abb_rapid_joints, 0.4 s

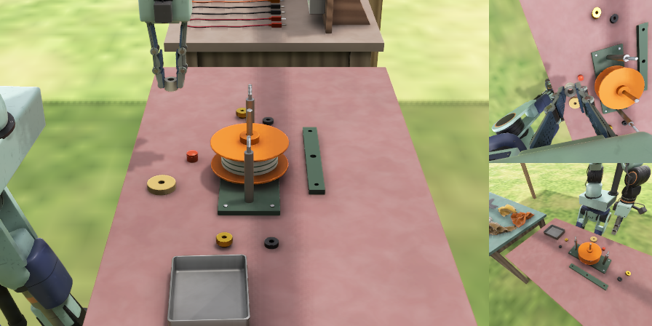R joints -22 26 34 115 -21 45 -25, 305 329 179, 1 -1 -100, 100 5 1, 24. Torso joints 396. Base. Camera 570 -1074 805, -7 86 -50, 100 8 -1
MoveAbsJ [-22.0,25.6,34.1,115.1,-20.9,45.4,-24.7], vmax, fine, tool0;
g_MoveTo 24.4;
Set_torso [395.6];
Set_base [0.0,0.0,0.0];

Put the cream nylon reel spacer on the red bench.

MoveAbsJ [-31.2,35.8,26.8,118.0,-29.6,33.0,-14.2], vmax, fine, tool0;
g_MoveTo 0.0;
Set_base [-0.1,-0.1,0.0];
